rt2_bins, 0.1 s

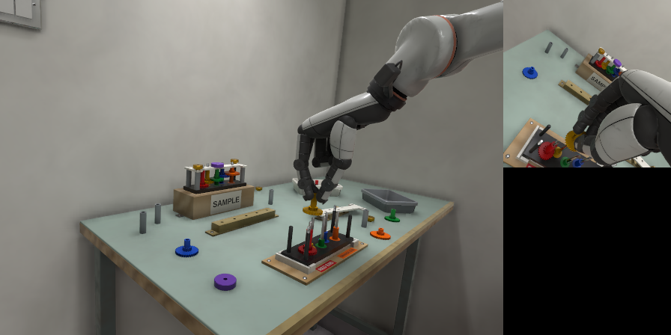R 447 299 935, 5 4 -100, 78 62 7, 0, tips 21 56 177, 34 77 178, 9 78 178, -14 59 87, -31 57 78. Base. Camera -83 515 1065, 97 -16 -17, -15 -99 7

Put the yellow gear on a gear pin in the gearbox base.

0 128 128 128 128 128 128 255 128 128 128 128 128 128 128 128 128 128 128 128 128 128 128 128 128 128
